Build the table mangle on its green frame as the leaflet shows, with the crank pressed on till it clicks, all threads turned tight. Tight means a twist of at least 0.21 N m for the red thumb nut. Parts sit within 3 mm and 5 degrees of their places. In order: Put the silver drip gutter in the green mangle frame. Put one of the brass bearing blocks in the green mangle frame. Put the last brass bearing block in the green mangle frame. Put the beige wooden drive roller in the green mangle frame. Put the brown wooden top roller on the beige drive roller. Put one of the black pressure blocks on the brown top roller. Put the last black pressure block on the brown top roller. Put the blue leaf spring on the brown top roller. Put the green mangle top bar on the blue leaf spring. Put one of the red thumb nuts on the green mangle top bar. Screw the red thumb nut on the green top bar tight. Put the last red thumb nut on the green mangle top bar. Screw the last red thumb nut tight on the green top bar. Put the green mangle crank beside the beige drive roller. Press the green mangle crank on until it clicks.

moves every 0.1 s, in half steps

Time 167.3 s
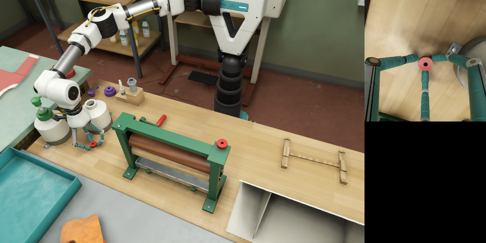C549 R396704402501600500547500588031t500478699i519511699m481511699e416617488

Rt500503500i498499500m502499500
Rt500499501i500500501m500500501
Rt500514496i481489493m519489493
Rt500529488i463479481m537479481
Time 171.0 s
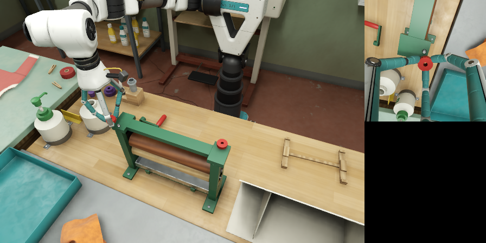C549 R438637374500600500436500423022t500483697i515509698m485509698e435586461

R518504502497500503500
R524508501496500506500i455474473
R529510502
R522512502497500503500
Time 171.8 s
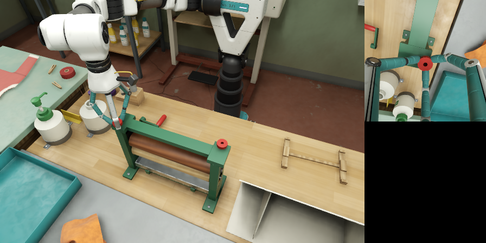C549 R442641374497600498437497423022t500482697i515509698m486509698e434588462

hold
hold
R503498501
hold
R501500502
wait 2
R503500501500548500500t500524492i462478479m537478480
R503500501500596500500t500519494i467481483m532481483
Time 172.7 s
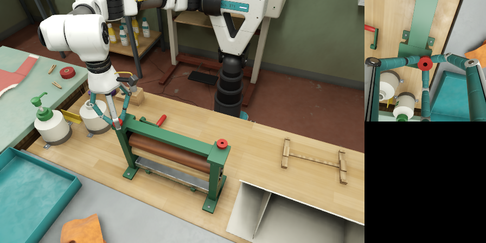C549 R443641374497600497436496423022t500482697i515509698m486509698e434588462

R503500501500634500500t500516496i470484486m528483487
R504500500500646500500t500515496i473486487m525485488
R504500500499650498500t500514497i475488489m523486490
R504500500499652498500t500513497i476489490m522487491
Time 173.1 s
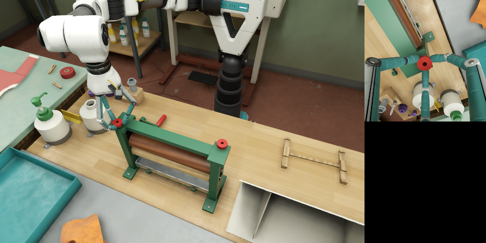C549 R442641374497600500401497484023t500481698i516508698m486509698e435588461

R504500500499652498500t500512497i477489491m521488491
R506502500499652498500i478490491m520489492e505498496
R506502500497652499500t500512497i479490492m519489492
R504500500498652501500t500511497
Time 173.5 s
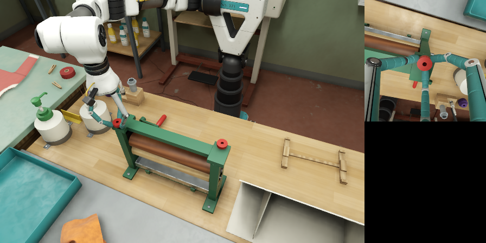C549 R442641374499600501431499572023t500480698i515508698m485509698e435587461

R504502500498652501500i480490492
R504502499498652501500
R504502499498652501500i481490492m519489492
R504502499498654501500
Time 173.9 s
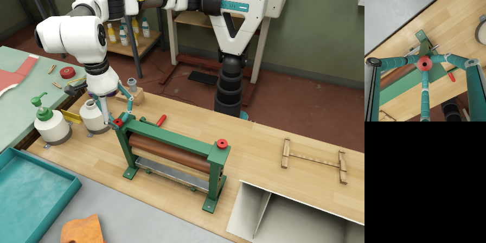C549 R443641374500600500509500600023t500481698i515509698m485509698e435587461

R504502499498654501500
R502502499498652501500
R502500499500652500500
R502500499500652500500
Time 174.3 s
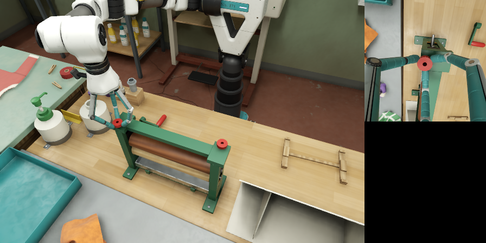C549 R443641374500600500575500566023t500481698i516509698m485509698e435587461

R502502499500652500500
R502502499500652500500
R501500502500652500500t500510498m517488493
R501500502500654500500e501492502
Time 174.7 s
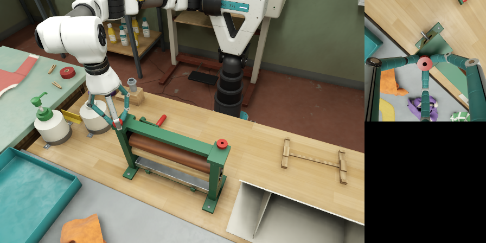C549 R443641374500600500599500486023t500481698i516509698m485509698e435587461

R501502502500654500500
R501502502501644502500
R501502502500604500500
R501502502500558500500
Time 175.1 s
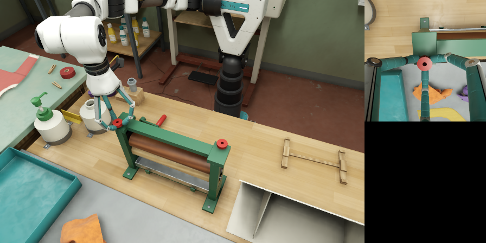C549 R443641373500600500556500417023t500480699i515509698m485508698e435585461

hold
hold
hold
hold
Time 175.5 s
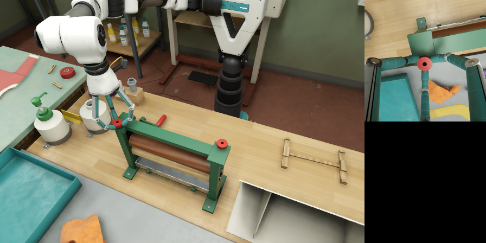C549 R443641373500600500542500409023t500480699i515509698m485508698e435585462

R501498504501450502500t500505499i490495497m509494497
R501496504501400502500t500499500i500500501m500500501
R501496504501362502500i501500500m500501500
R501498504500348500500t500498500i502499500m499501500
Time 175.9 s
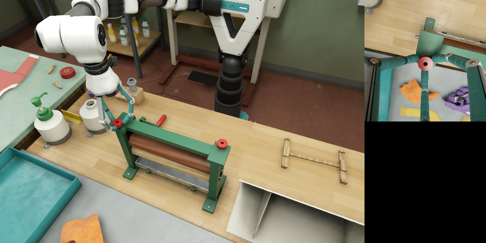C549 R442641374499600500582500443028t500479699i517512699m483509699e435585462

R503498503500344500500t500498500i501499499m499502499
R505498502500342500500t500497500i501499499m499502499
R505496502501342502500
R504496500501342502500
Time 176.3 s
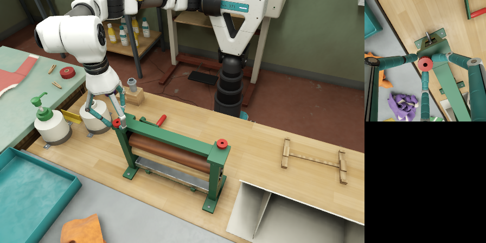C549 R442641374500600500596500528032t500476699i519510698m481511698e435586462

R504496500501344502500t500499500i502501501m498501501
R504498500500344500500
R503498501500344500500i502502501m498501501
R503498501500342500500
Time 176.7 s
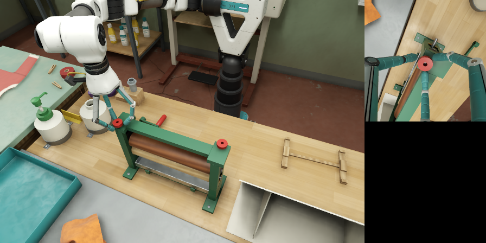C549 R443641374500600500538500592035t500475699i521512699m479512699e435587461

R503498501501342502500t500499501i502501501m499501501
R503498501501342502500m499501501
R505498502501342502500
R505496502502342499500
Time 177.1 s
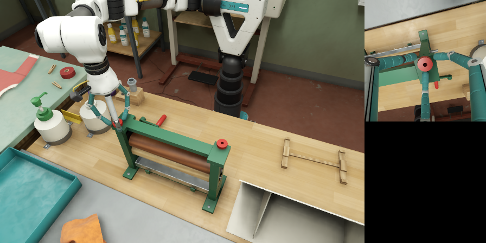C549 R443641374499600500451500587038t500474700i522512700m478513700e435588461

R503496503502344499500
R503498501500344500500
R503498501500344500500
R503498501500342500500
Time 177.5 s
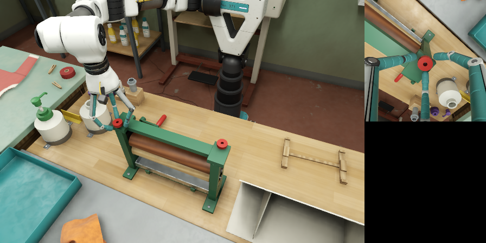C549 R443641374500600500401500517038t500474700i522512700m478513700e435588461

R503496501500342500500
R504498500500342500500t500504500i497499500m503498500
R503498501500344500500t500506500i495498500m505497500e501498502
R503500501501360502500t500506500i495497500
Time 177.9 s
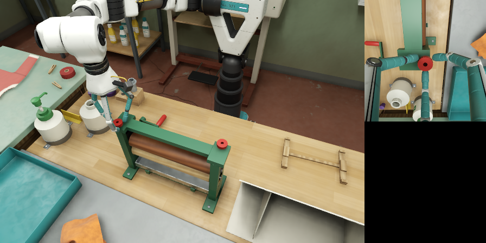C549 R443641374500600500425500434030t500479700i519511700m482511700e435589461

R503498501501442502500t500505500i495497500m505497500
R503498501500538500500t500504499i496498499m504498499
R503498501500612500500t500510496i489493495m512494495
R503500501500644500500t500516494i481489492m519489492
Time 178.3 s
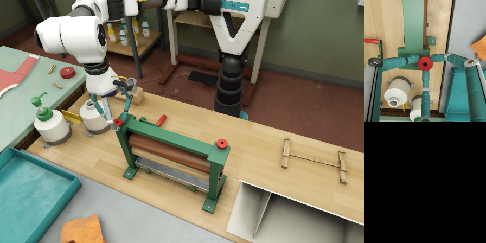C549 R443641374500600500415500447024t500481699i517509699m485510699e435588461

R503498501500654500500t500516494i480490492m518487492
R503496501498656501500t500516495
R503496501498658501500i479491492
R503496501498658501500
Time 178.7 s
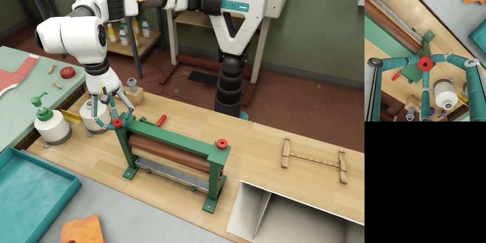C549 R443641374500600500406500533023t500482699i516509699m485510699e435588461

R503498501500658500500m518487493
R503498501500658500500
R503496501500658500500
R503496501498658501500
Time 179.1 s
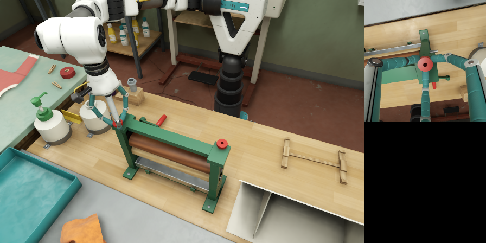C549 R443642374500600500467500594023t500482699i516509699m484510699e435588461

R503496501498656501500
R503496503498656501500
R503498503500658500500i481489493m519486492e502494499
R503498501500658500500
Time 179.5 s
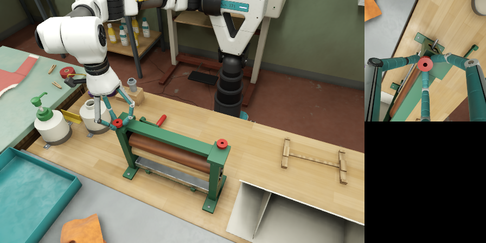C549 R443642374500600500553500585023t500482699i516509699m484510699e435587462

R503496501500658500500
R503496501500658500500
R503496501500658500500
R503498501500658500500
